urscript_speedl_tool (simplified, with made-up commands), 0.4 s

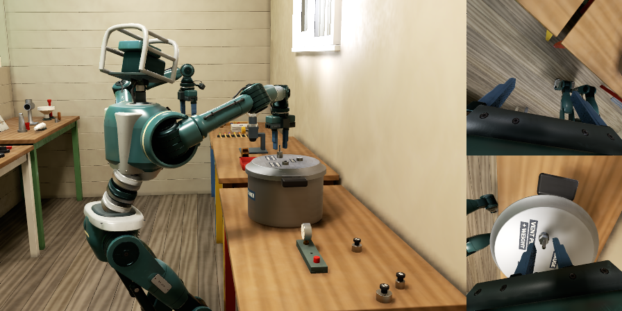R 182 356 1881, 0 100 0, 89 0 46, 34. L -211 278 2243, 0 100 0, 49 0 -87, 110. Base. Camera 629, 0 20 98, 100 1 0

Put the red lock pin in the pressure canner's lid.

right: speedl(in_tool([-0.098, -0.035, -0.084, 0.00, 0.00, -0.45]), a=5)
right: rq_move(163)
left: speedl(in_tool([0.000, 0.000, 0.000, 0.00, 0.00, 0.00]), a=5)
left: rq_move(0)
set_base([0.000, 0.000, 0.000])
